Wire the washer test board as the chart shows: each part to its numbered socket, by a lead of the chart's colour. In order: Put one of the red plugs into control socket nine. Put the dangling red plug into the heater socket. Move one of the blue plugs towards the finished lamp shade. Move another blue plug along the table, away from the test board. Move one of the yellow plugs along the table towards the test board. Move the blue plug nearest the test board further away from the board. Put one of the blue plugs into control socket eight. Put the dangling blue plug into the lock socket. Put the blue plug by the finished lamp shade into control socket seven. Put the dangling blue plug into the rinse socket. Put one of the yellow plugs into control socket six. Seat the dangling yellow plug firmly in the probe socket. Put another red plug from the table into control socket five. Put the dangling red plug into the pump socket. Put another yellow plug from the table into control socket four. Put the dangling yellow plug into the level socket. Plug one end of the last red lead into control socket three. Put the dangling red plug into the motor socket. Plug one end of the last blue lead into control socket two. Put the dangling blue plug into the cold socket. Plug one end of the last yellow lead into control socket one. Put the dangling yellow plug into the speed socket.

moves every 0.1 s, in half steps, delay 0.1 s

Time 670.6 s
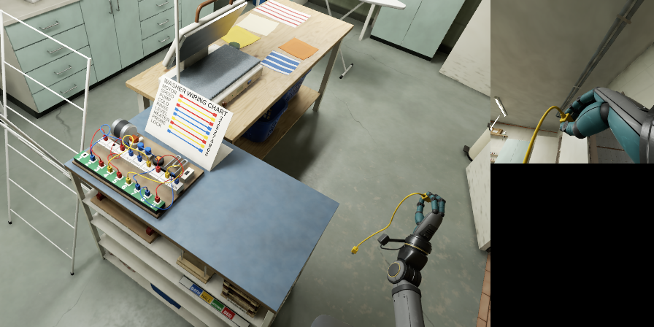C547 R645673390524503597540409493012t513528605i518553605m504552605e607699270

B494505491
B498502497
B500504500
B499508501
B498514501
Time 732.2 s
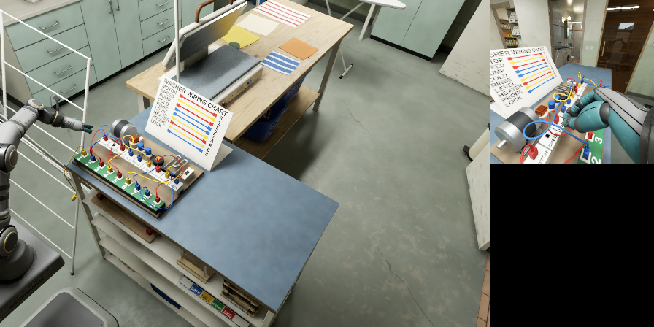C547 R366762524534574558587498451000t512537604i518543605m503542605e336714432

hold
hold
hold
Rt500504499
Ri500498499
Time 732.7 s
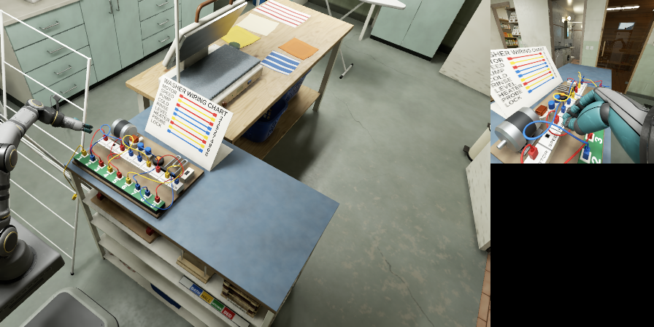C547 R366762524534574558587498451000t512536604i518543605m503542605e336714432

R491508484508500510500t500499500i500501500m500503500
R477518463519500520500t500489501i500511502m500510501
R457534439533500531500t500481501i501516501m500514501
R442548421539500538500t500482500i500517500m500516500
R427566412539502540500i499510499
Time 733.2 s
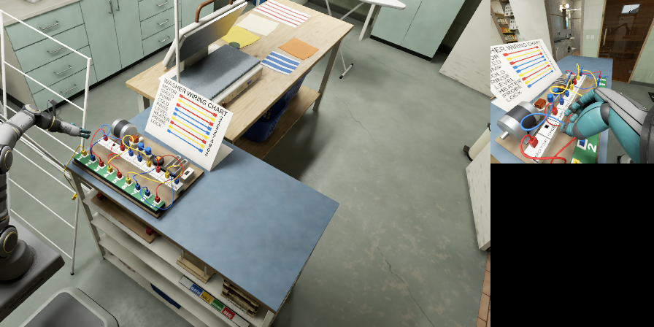C547 R362766519527570566586513451018t512523605i519555607m503553606e336709426

R419582413535504541500t501496500
R416598420526504536500
R418612431517504528500m500501500
R421622444507504518500
R426632453500504510500
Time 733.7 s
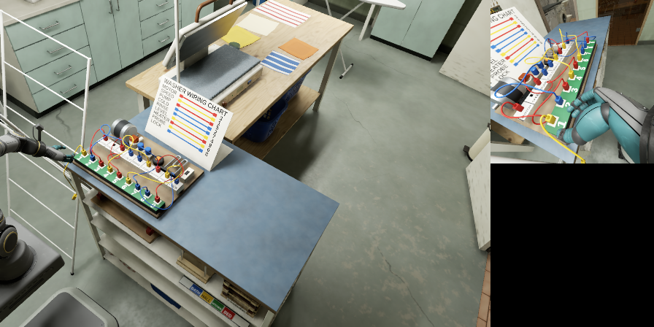C547 R345783503513559580579543456033t513516605i518562606m503562605e334702414

R432638462496502501500
R437642469491500492500
R444646473489498484500
R450648476489496475500
R455652479492492468500
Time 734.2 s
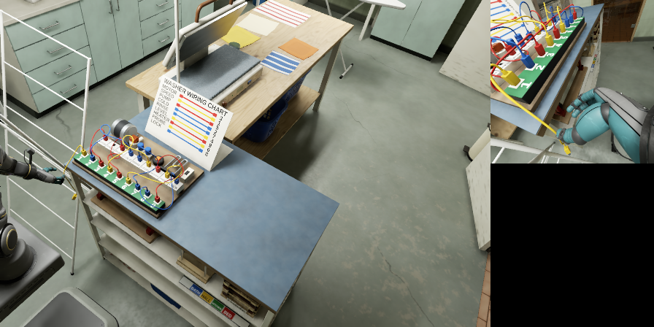C547 R331812496515562577580539453033t513517605i518562606m503562605e328711428

R461654480493488462500
R465650479496486458500e406648565
R470640476498484457500
R476618477502482460500
R481596480503484466500
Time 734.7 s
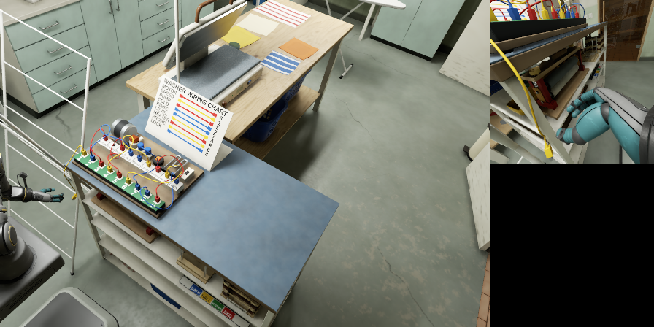C547 R324842492526559576590514459033t513517605i518562606m503562605e312738445

R489566486503488476500
R494544491501492486500
R497524495500494492500
hold
R500504500
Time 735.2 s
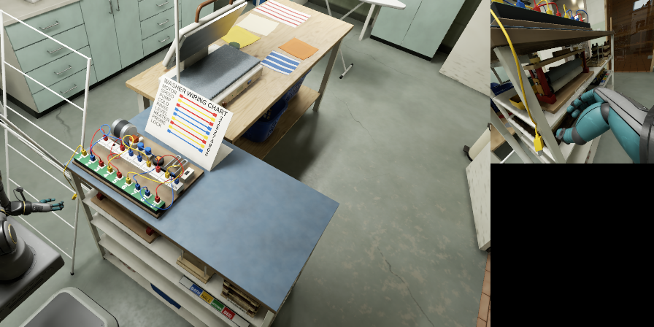C547 R322853490529554579594500466033t513517605i518562606m503562605e303756446

hold
hold
R501500506491490496500
R500500512477480491500
R498502520464466485500
R496502522457458481500
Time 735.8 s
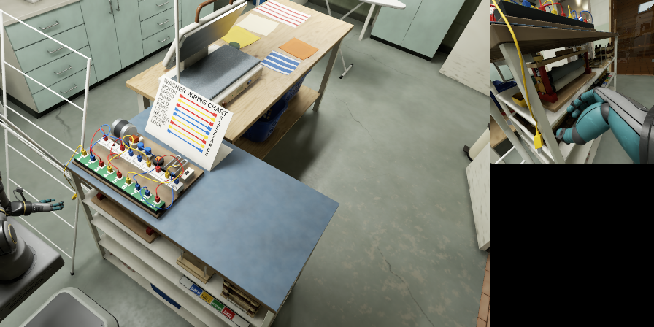C547 R321854491526557578595497470033t513517605i518562606m503562605e303756446

R495504526453452479500
R493504527451448478500
R493504527452446476500
R493506527452444474500
R495506526454442475500
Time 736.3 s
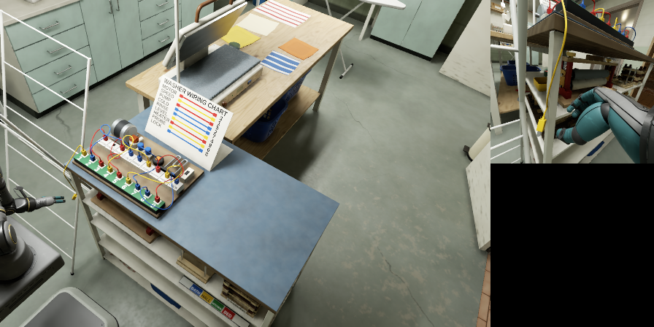C547 R319856495513577562598479506033t513517605i518562606m503562605e305752446

R495506526456440473500
R495506526458440473500
R495508526460438474500
R495510526462438474500
R497510526465436473500
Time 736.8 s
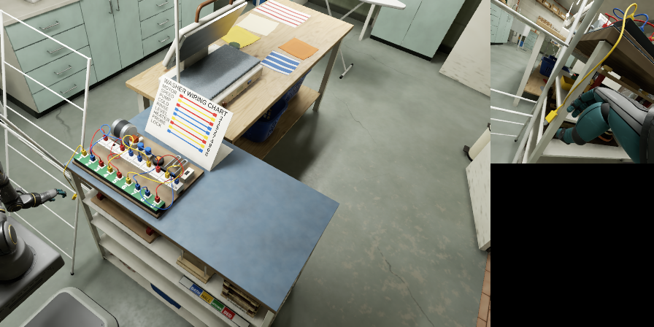C547 R318858500508591540580471552033t513517605i518562606m503562605e306748446

R497510524467436473500
R501510525469434471500
R503512525471434472500
R507512526473434472500
R511512525473434470500
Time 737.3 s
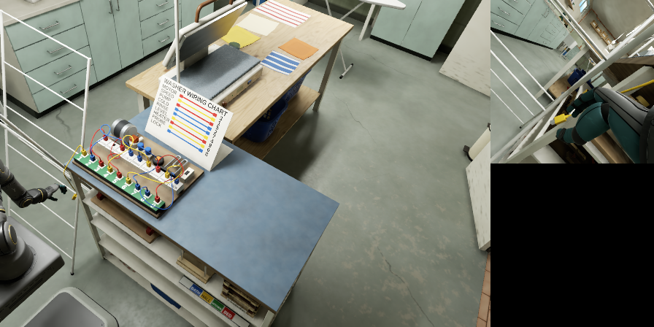C547 R317860504513597521542475587033t513517605i518562606m503562605e308747446

R516512523473436470500
R518512522476438469500
R519512520479442471500
R517508518482450476500
R514506513487460481500
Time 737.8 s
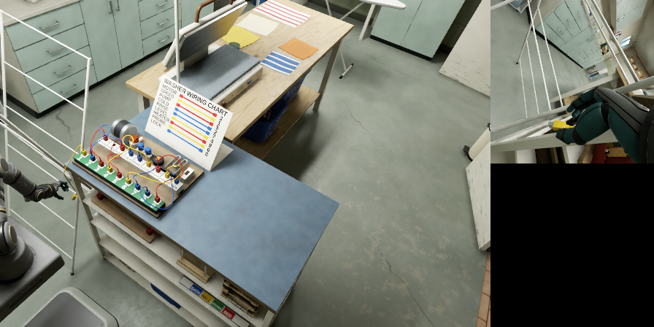C547 R320863509526596512496488599033t513517605i518562606m503562605e310748448

R510502510491472486500
R507502505
R504500503497492495500
hold
R502500500500498500500
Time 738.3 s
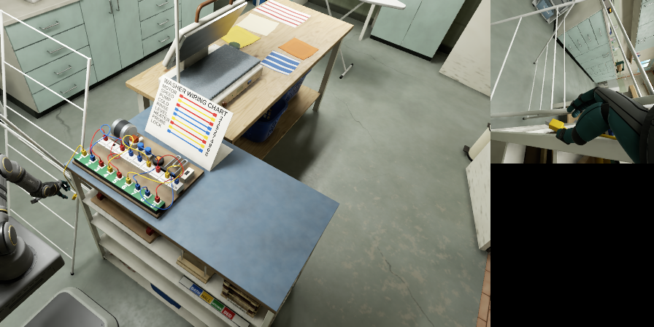C547 R322864511533594512476497597033t513517605i518562606m503562605e312749449

hold
hold
hold
R505506505500502502500
R510514510498502502500
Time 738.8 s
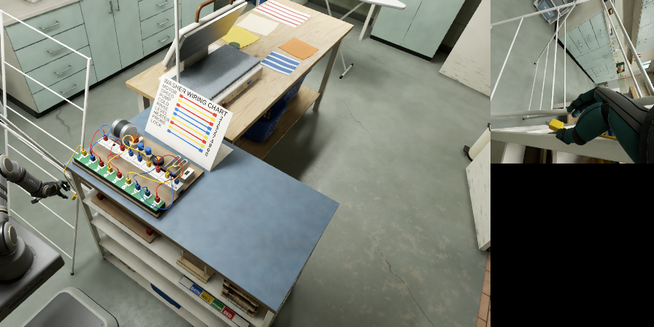C547 R322864511533594512475497597033t513517605i518562606m503562605e313749449

R515524515497504504500
R519530516495504503500
R517532516497504506500
R518532514497504504500
R515528509
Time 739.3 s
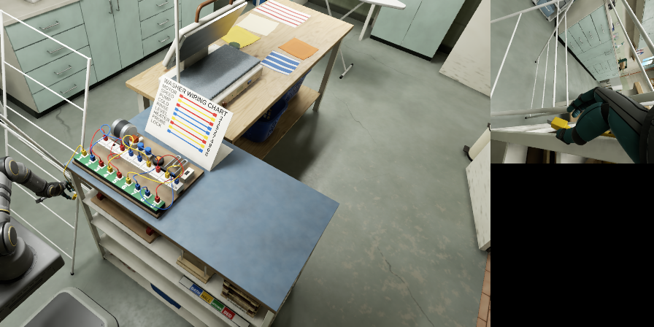C547 R325869514532594509477498597033t513517605i518562606m503562605e315753450

R511524506
R510520502
R508516502
hold
hold
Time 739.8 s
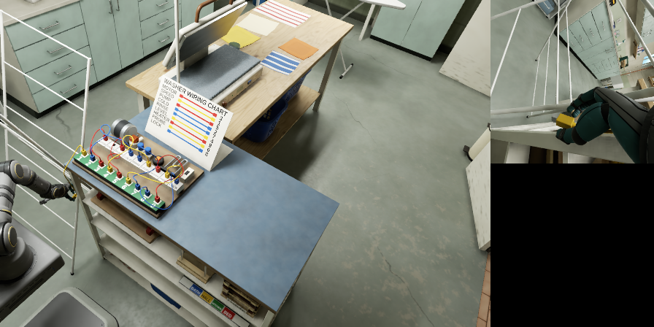C547 R327874515531595508478499598033t513517605i518562606m503562605e317759452

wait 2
R502504498
R502506498
hold
R502504500
hold
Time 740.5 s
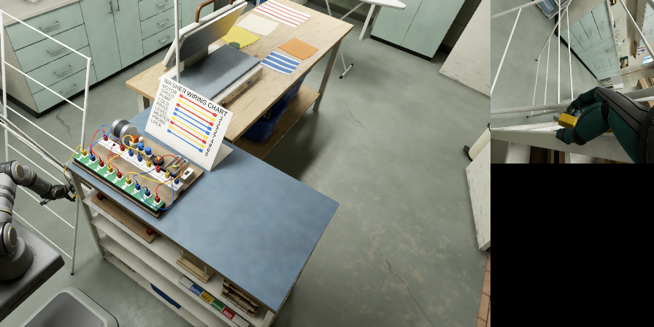C547 R327875515531595508478499598033t513517605i518562606m503562605e318760452

hold
hold
R502498498t500504500i500496500m500497500
Rt500506500i500494500m500495500
Rt500506500i500494500m500495500
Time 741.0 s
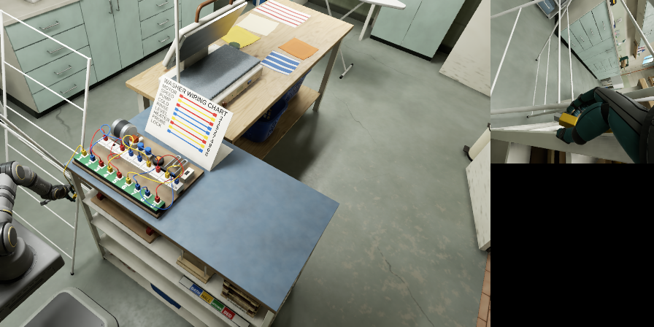C547 R328876515531595508478499598029t513518605i518560606m503560605e318760452

Rt500505500i500493500m500495500
Rt500505500i500493500m500495500
Rt500505500i500493500m500495500
Rt500505500i500493500m500495500
Rt500500499i500498499m500495500
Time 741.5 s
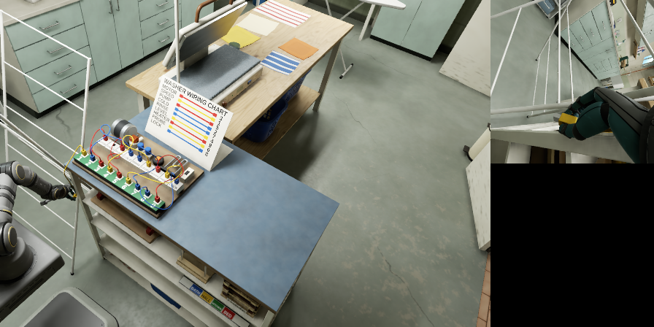C547 R328876515531595508478499598015t513525605i518551606m503553605e318760452

Rt500506498i500495498m500499499
Rt501514496i499491497m500498499
Rt502520494i499488496m500497498
Rt502521493i499486495m500495498
hold
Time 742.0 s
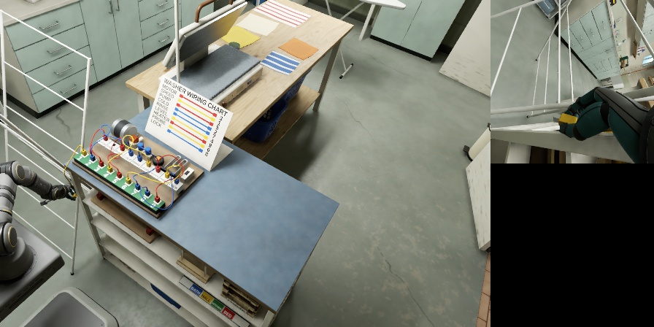C547 R328876515531595508478499598012t513526605i518550606m503552605e318760452

Rt502519493
Rm501494497
hold
hold
R498498491
R493496482
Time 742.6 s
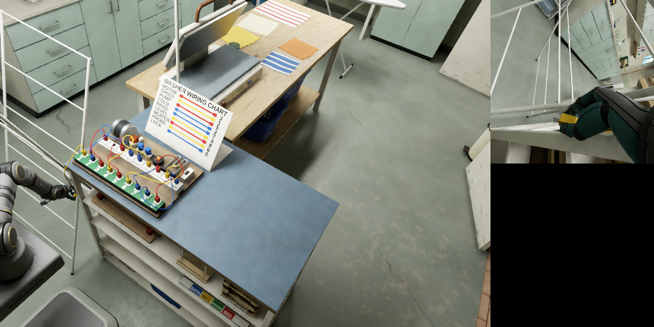C547 R328876515531595508478499598012t512526605i518550606m504552605e318760452

R487492471
R485488460
R487476451500498502500
R493462440500496502500
R506436430500486502500
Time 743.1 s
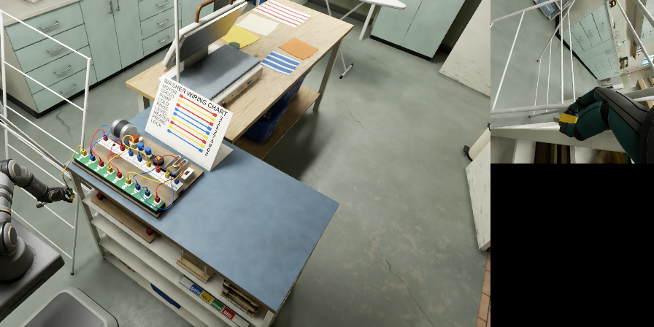C547 R325874509531595508478499598012t512526605i518550606m504552605e316756451

R515414421500476502500
R524390419501466504500
R532374419503458507500
R537362424505454507500t503519494
R542356431509454508500
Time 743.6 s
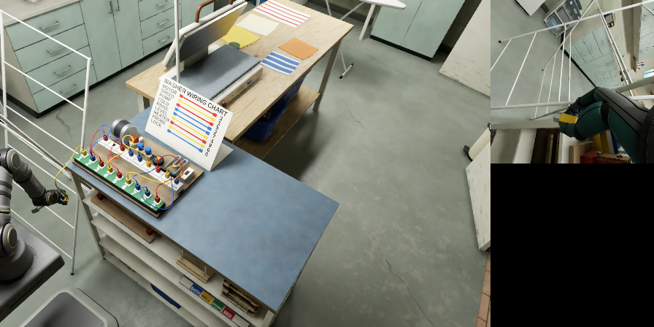C547 R328857495527595514462497593012t512526605i518550606m504552605e324736447

R543350445513454505500
R544348464518456503500
R543346488523458498500
R541346510525462495500
R539346532527468489500
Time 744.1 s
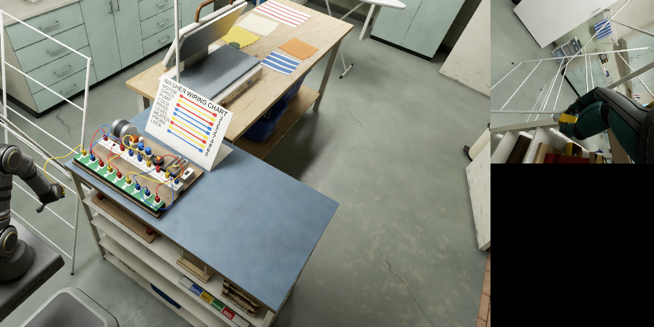C547 R335827485517593531436487576012t513526605i518550606m504551605e340711429

R535348548529472487500
R535352562530476483500
R535358570530480481500
R540366579529486479500
R548374589525490476500
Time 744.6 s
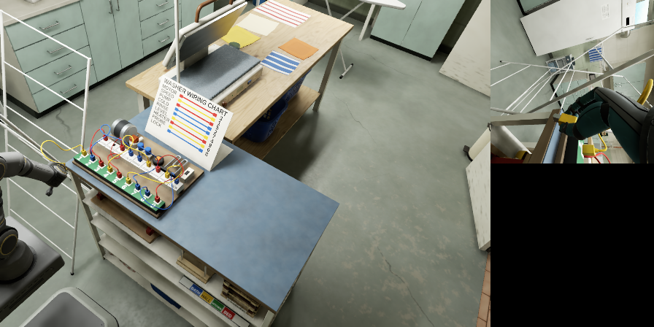C547 R342797495518584552421481558012t513526605i518550606m504551605e340701410

R558390597521494476500
R567408605518498473500
R571436606515502474500
R570462601511504476500
R561496585507504483500e512532565
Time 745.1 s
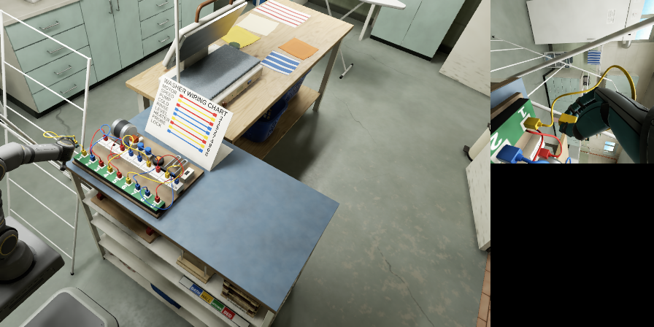C547 R353775515528571564415487552012t513526605i518550606m504551605e341701410

R548522568504504489500
R533540551t504519493m500495498
R525548540
R521546531
R516538523
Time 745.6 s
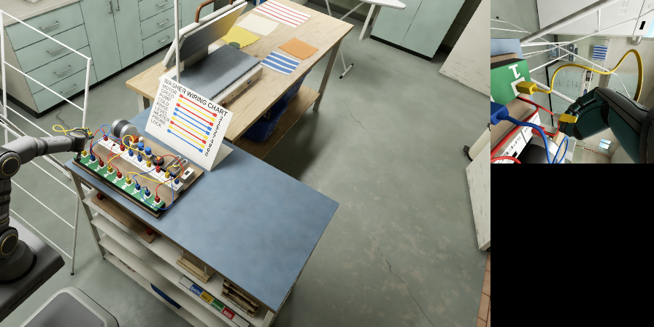C547 R363778529535567565416493553012t514526605i518550606m504551605e344708423

R509526516
hold
hold
R502500500
hold
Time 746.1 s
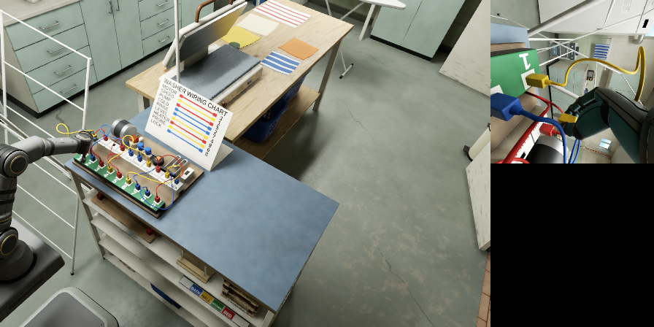C547 R365783532536567566416493553012t514526605i518550606m504551605e346711427

hold
hold
R514502501498500498500
R528506501496498497500t501519493i499485494
R542510502497498495500
R550512504494496497500
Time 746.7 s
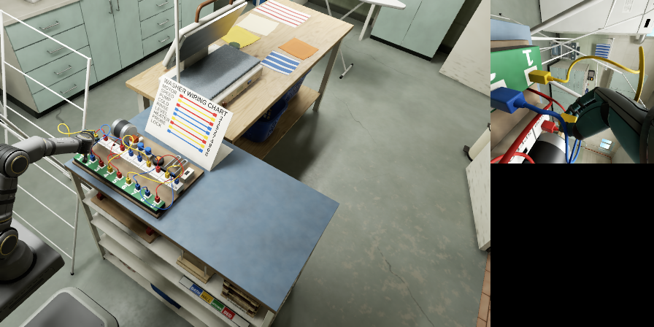C547 R367784532536567565415494553012t513526605i518550606m504551605e346712428

R552512506495496495500
R549512510
R546510513
R540510516
R533508517
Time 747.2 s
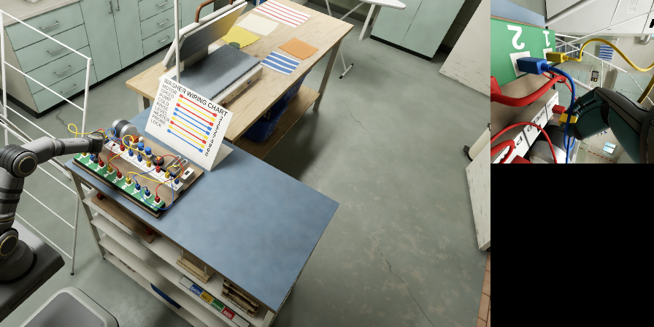C547 R377786534536568564414498551012t513526605i518550606m504551605e349716432

R529508518
R526506515
R522504512
hold
R509500504
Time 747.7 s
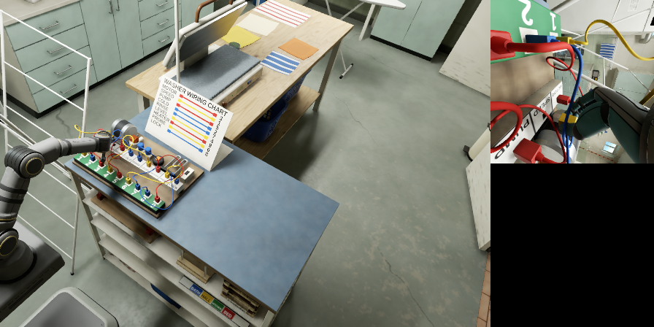C547 R382788537536568564414498551012t513526605i518550606m504551605e352720435

hold
hold
hold
R496500501502500502500
R491502502
R489506504503502505500
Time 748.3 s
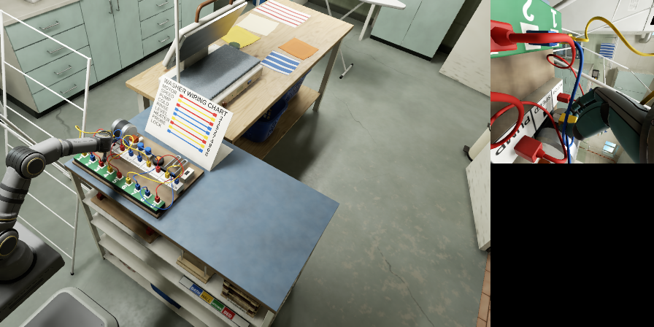C547 R382788538536568564414497551012t513526605i518550606m504551605e353721436

R489508504503502505500
R491510502
R494512501502502502500
R500514500
R505514497
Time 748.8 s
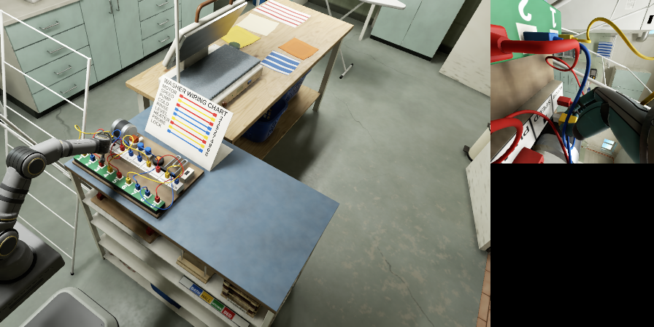C547 R380790539536567565415494552012t513526605i518550606m504551605e353722436

R509510496
R511506494
R513504494
R513502494
hold
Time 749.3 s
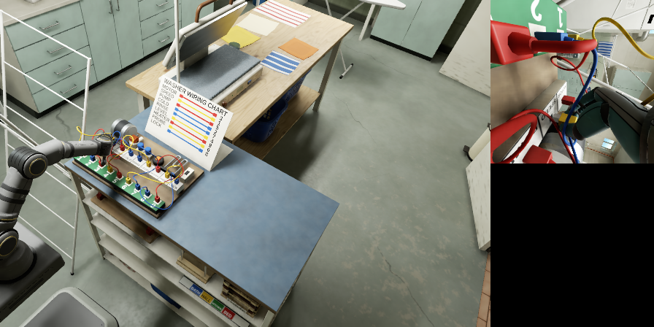C547 R382792538536567565415494553012t513526605i518550606m504551605e354722436

hold
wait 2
R502500498502500500500
R505502497
R505504497504498501500
R505506497
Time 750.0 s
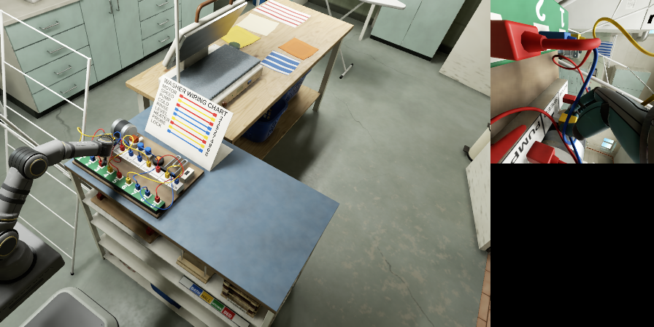C547 R383792537536567565415494553012t513526605i518550606m504551605e354722436

R503508496
R502508498
R502506498
hold
hold
